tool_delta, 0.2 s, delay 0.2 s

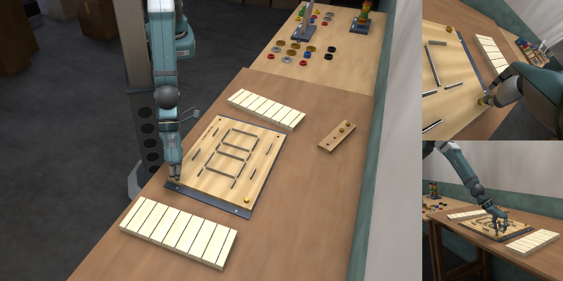R -106 718 656, 0 100 1, 7 1 -100, 10, tips 15 29 125, 15 65 126, 6 43 74. Base. Camera 769, 0 66 75, 100 0 0

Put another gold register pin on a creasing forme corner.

R501500497499500500501t500498499i500501500m500500500 B500500500
